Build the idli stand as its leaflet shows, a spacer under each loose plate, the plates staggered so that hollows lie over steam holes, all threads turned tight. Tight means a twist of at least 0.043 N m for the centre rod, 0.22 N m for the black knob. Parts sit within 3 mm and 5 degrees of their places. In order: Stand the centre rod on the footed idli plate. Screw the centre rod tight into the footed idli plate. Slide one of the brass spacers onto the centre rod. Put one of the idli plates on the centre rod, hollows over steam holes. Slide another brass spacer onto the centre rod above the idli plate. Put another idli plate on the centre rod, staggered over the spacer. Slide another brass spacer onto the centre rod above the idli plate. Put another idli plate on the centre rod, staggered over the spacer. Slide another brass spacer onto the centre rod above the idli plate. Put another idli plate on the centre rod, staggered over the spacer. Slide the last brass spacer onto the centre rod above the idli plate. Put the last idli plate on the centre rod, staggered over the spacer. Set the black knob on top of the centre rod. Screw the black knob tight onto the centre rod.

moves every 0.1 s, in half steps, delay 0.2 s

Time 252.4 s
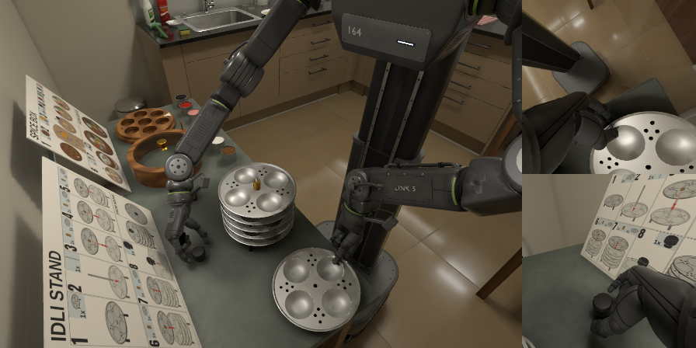C541 R458650352549581469446500416033t513507604i513569605m505536562r492534555l482533550e487577437 L541652345443560444457420458000t513467603i520458603m505457604r492468549l482465543e590559318

Rt500504500i500495500 L502470503488500514500
Rt500504500i500495500 L502464503489500513500
Rt500504500i500495500 L502456503490500511500
Rt500504500i500495500 L504450502
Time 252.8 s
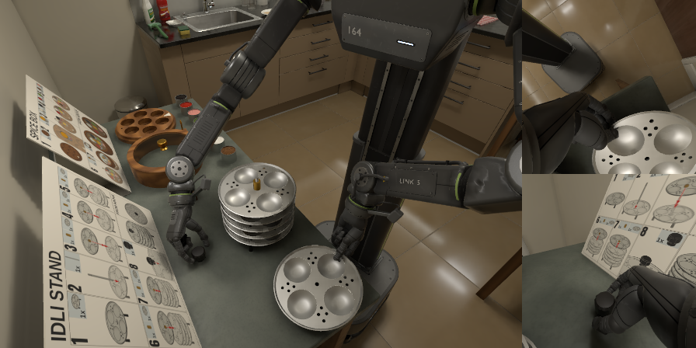C541 R458651352549582469446500416026t513511604i513563605m505536562r492534555l482533550e487578436 L541648345438550440464414465000t513467603i520458603m505457604r492468549l482465543e592561318

Rt500504500i500495500 L504446502496500505500
Rt500504500i500494500 L501448502
R503492501t500502500i500497500 L501462502
R501484502t500506499i501494498m500500499r500500499l500500499
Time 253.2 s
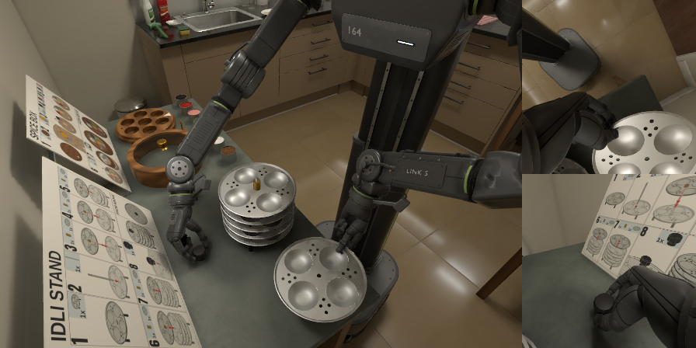C541 R458651352549582469446500416020t513515605i513559606m505536562r492534555l482533550e487578436 L542640345436546438467411468000t513467603i520458603m505457604r492468549l482465543e594558317

R502472503t500511498i501490497m500500497r500500497l500500498
R502462503t501513498i502488497l501500498
R502450503t501513498i501488497m500500497l501501498 L501498502498500501500
R502438503i501487497m500500497r500500498l501501498
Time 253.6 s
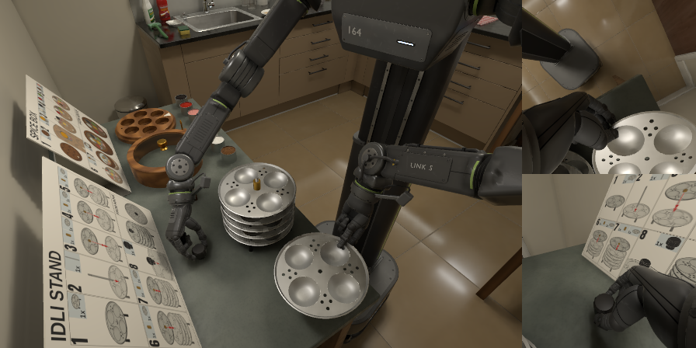C541 R458649352549582469446500416018t512516604i513557605m505537560r492534554l482533549e486578437 L542636345436546438467411468000t513467603i520458603m505457604r492468549l482465543e595556315

R504426507498498501500r500500498l500500498e458472551
R505420513m500500497r500500498l500500498e454464556 L501498502
R507414526499496498500 L501498502498500501500
R509412539499496498500m500500498r500500498l500500498
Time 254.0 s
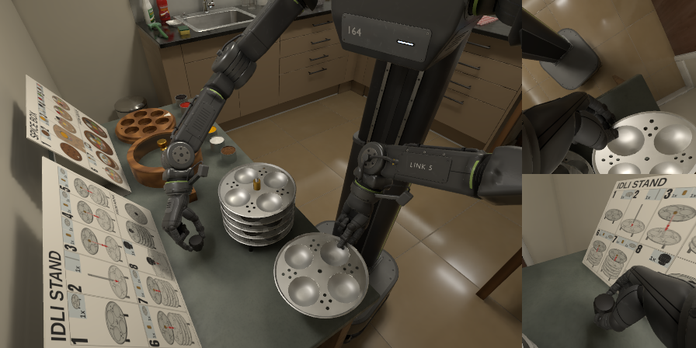C541 R458640352548582469446500416018t512516605i512557605m506537557r492534551l482533546e481575445 L541636345436546438467411468000t513467603i520458603m505457604r492468549l482465543e595556315

R513412553499494498500
R515416563m500501498r500500498l500501498
R515422572499494498500
R517428579
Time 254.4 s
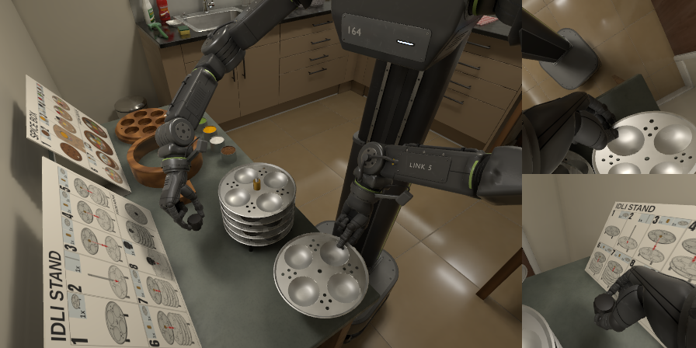C541 R459626358549582469447499415018t512516605i512557606m506537554r492534549l482533544e474569457 L541636345436545438467411468000t513467603i520458603m505457604r492468549l482465543e595556316

R517436583500494500500r500501499l500501499
R517442586
R519448589502494499500
R518452592501494497500
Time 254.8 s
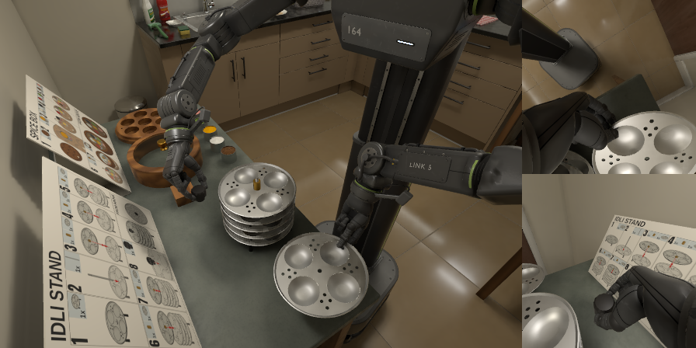C541 R461615370549582470449499414018t512516605i512557606m506538553r492534548l482535543e470562471 L541636345436545438467411468000t513467603i520458603m505457604r492468549l482465543e595556316

R520458595501494497500r499501500
R518462596499494498500
R519468598500494500500
R519474598500494500500
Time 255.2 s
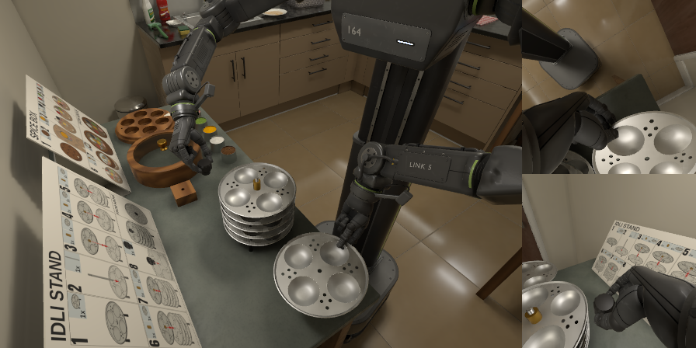C541 R464608385550582472451500413018t512516605i512557606m506538553r492535547l482535543e471554486 L541636345436545438467411468000t513467603i520458603m505457604r492468549l482465543e595556316

R521482602
R520492600500494500500
R519508598
R516524588500494500500
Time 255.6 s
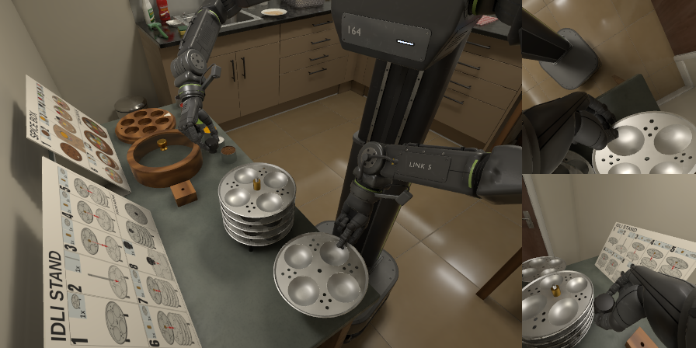C541 R467605400551582473453500412018t512516605i512557606m506538553r491535547l482535543e473545499 L541636345436545438467411468000t513467603i520458603m505457604r492468549l482465543e595556315

R512536567
R508540544
R506530522
R504518511
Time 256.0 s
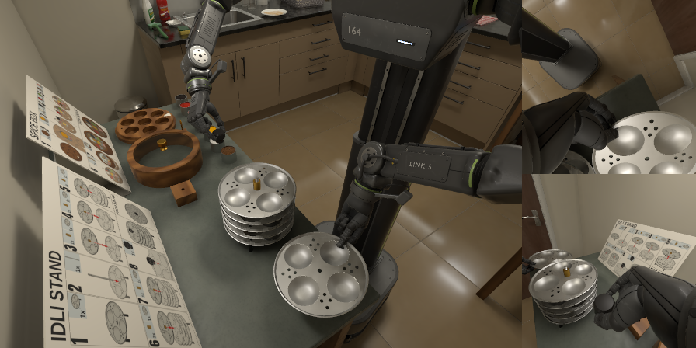C541 R469608413551582474456499410018t512516605i512557606m506538553r491535547l482535543e477537507 L541636345436545438467411468000t513467603i520458603m505457604r492468549l482465543e595556315

R503508505502500499500
hold
hold
hold
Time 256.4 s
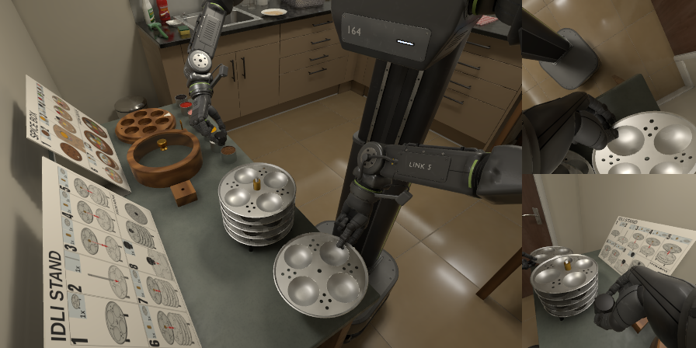C541 R469612415552582474456500410018t512516605i512557606m506538553r491535547l482535543e477538508 L541636345436545438467411468000t513467603i520458603m505457604r492468549l482465543e595556315

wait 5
R504498500
hold
hold
hold
L503476501
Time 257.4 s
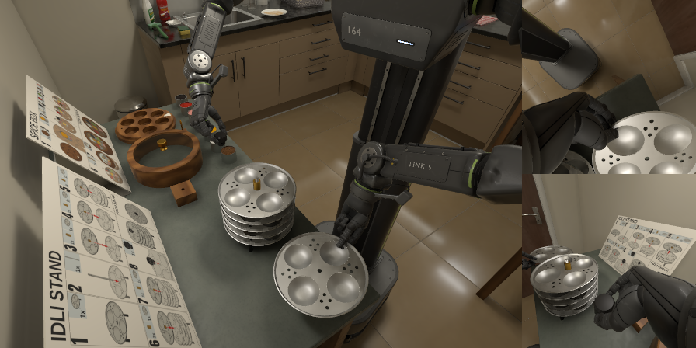C541 R469612415552582475456500410018t512516605i512557606m506538553r491535547l482535543e477538507 L541636345436545438467411468000t513467603i520458603m505457604r492468549l482465543e595556315

L501452502
L499418505498502501500
L496396509498506501500e498446478
L489378513499514503500e496430474
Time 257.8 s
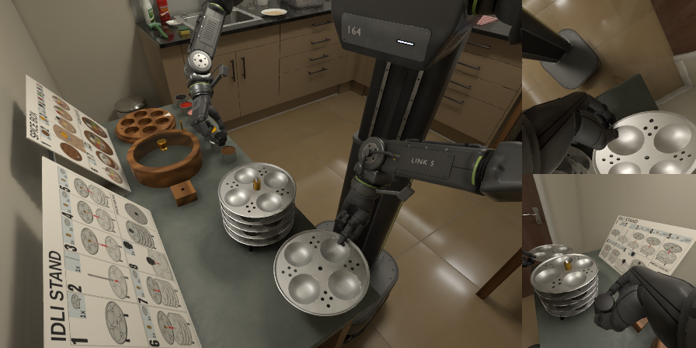C541 R469612415552582475456500410018t512516605i512557606m506538553r491535547l482535543e477538507 L541632345436546438467411468000t513468603i520458603m505457604r492468549l482465543e595555315

L484372519499524503500
L477372528499534503500
L471376534500542504500
L465390539500550504500
